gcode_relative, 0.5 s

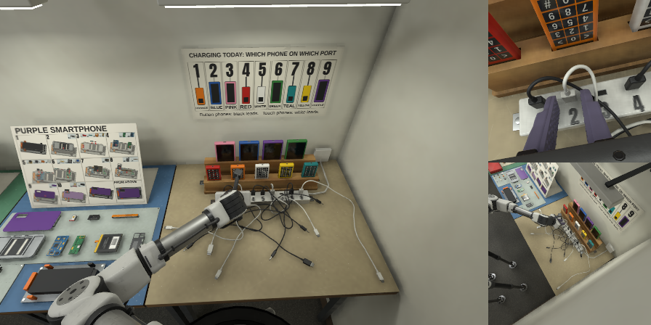R 783 10 48, 71 0 -71, 0 -100 0, 26. Base. Head -3 44. Camera 252 -4 723, 72 -3 -69, -5 -100 0

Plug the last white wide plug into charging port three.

G91 G1 X-44.5 Y9.8 Z61.5 A0.3 B11.0 C-1.8 S46.7
